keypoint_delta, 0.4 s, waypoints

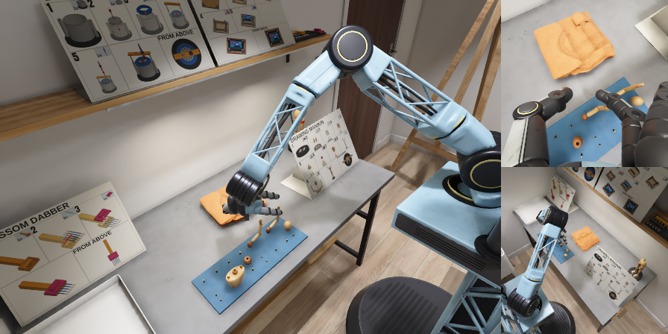R -66 732 787, -7 82 56, 99 0 13, 41, tips 0 -34 176, 30 125 157, 0 31 178, -30 125 157. Base. Camera 880, -3 57 82, 100 6 0

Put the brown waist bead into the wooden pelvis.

R506552371503502496494502497t500500500i500500500m500500500r500500500 B500500500
